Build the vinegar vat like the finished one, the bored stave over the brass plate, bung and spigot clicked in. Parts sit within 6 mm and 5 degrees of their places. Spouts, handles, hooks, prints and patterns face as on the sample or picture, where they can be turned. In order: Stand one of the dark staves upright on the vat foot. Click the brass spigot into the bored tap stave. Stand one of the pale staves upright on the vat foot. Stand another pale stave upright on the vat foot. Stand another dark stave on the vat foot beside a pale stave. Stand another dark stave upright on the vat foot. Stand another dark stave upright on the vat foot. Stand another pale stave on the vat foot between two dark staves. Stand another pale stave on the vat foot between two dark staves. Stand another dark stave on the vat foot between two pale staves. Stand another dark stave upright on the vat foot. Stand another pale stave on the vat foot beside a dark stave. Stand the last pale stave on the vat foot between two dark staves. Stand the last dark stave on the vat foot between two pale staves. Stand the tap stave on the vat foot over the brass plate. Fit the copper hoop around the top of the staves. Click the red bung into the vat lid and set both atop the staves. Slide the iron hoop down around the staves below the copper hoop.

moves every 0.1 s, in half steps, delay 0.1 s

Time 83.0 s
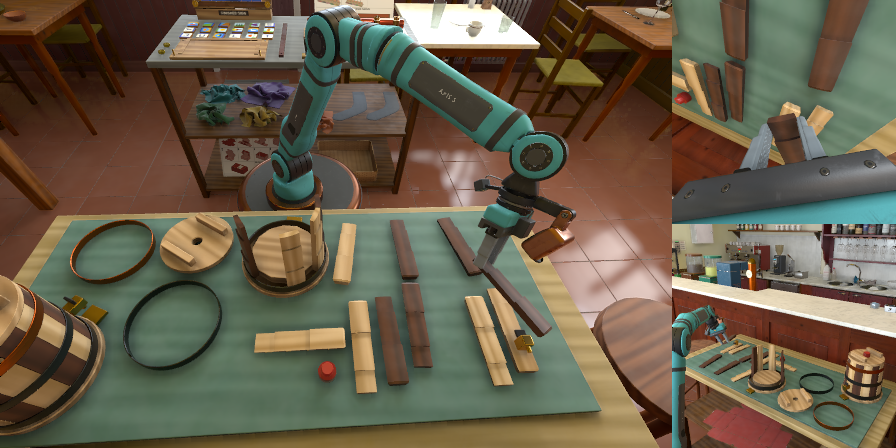C550 R579637341479589460576541550036

R376468531501462541500
R379470530504462541500
R383472530504462541500
R387472531504462541500
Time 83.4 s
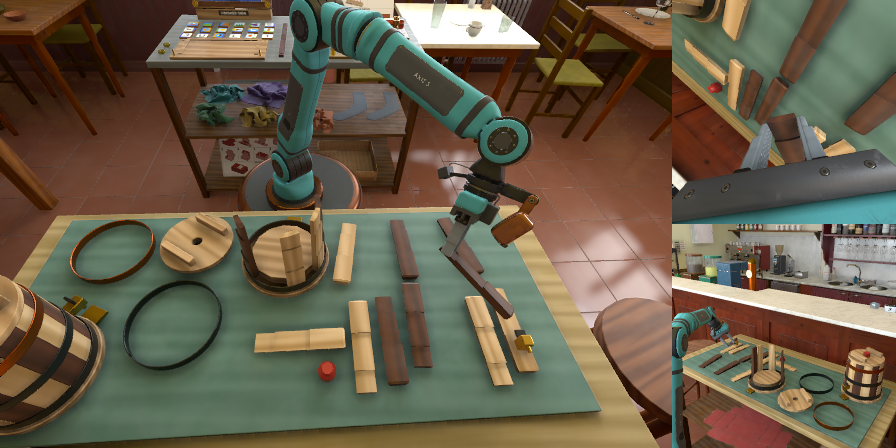C550 R561633345469584455555554564036

R390472532505464541500
R394470533504464542500
R399470534505464542500
R402470536505464541500
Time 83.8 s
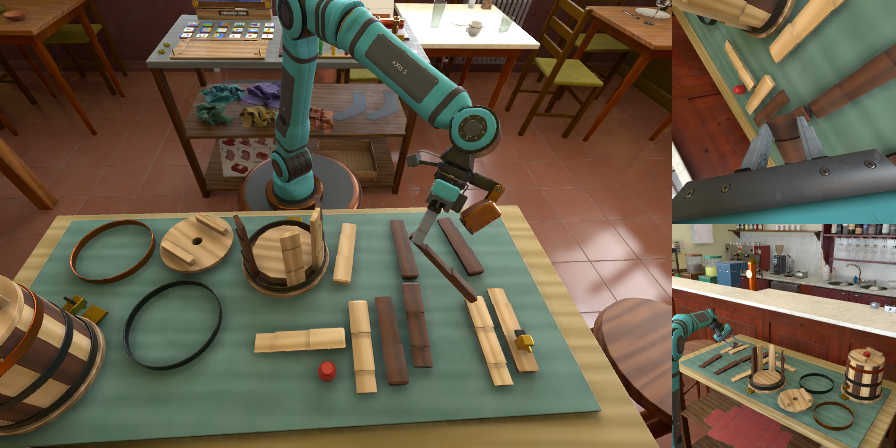C550 R544629350461578451529561574036

R407470537508466541500
R410468539508466541500
R414464543508466543500
R416464545508466544500
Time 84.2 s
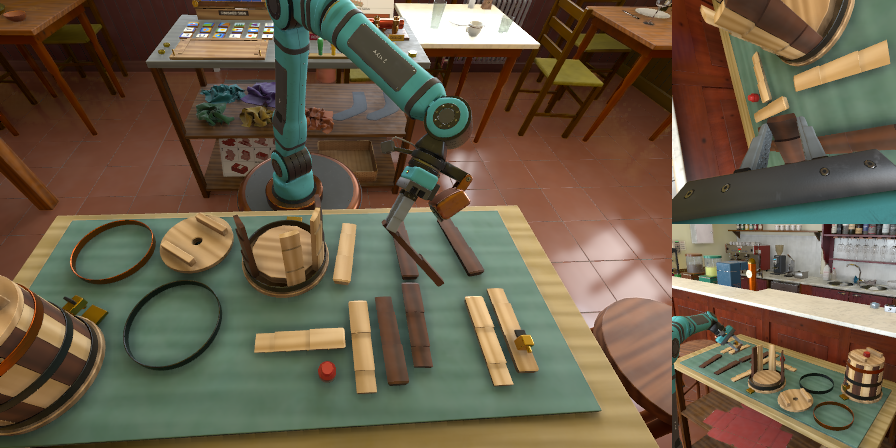C550 R530625355455571445501562579036

R418460546507466543500
R421460548507468544500
R424458549508468543500
R426458551509468543500
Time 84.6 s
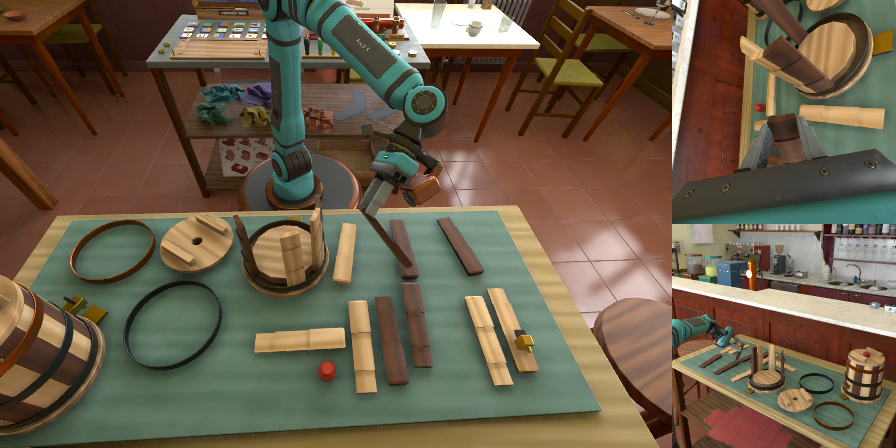C550 R517620361450562440473555579036

R428456552507468544500
R429454551507468544500
R431456549508468545500
R431458547508470545500
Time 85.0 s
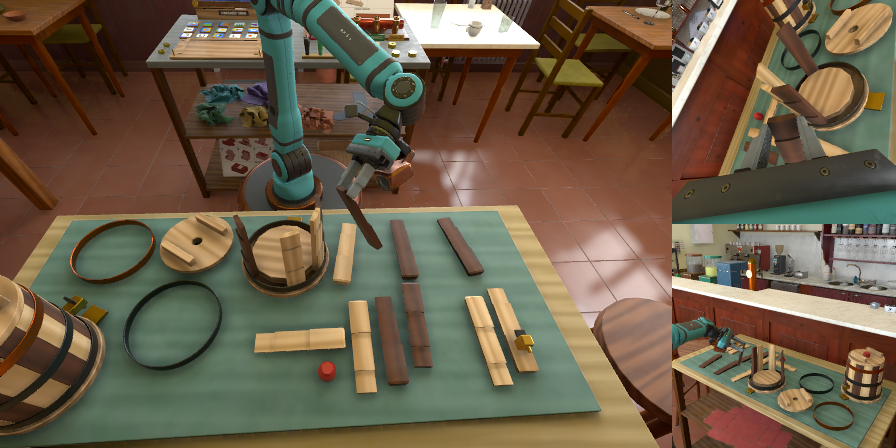C550 R507614368448553433449543574036

R431460542508470545500
R433464537507468543500
R437470530508468544500
R440476523508470541500
